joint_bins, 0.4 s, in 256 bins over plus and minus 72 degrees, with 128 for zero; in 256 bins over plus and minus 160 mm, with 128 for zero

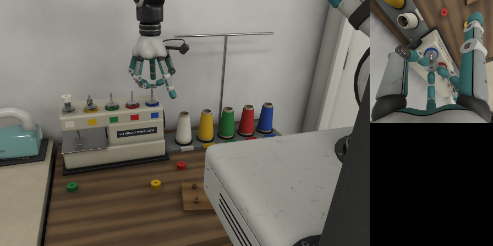R joints -17 45 75 0 60 -78, 680 196 234, 0 0 -100, -9 100 0, 27, tips 0 -21 133, 98 -32 141, 12 17 133, -13 17 133, -90 -29 145. Torso joints 748. Base. Camera -156 340 524, 86 -26 -44, -28 -96 2

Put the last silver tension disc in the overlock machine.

128 129 128 128 127 128 19 128 128 128 128 128 128 128 128 128 128 128 128 128 128 128 128 128 128 128
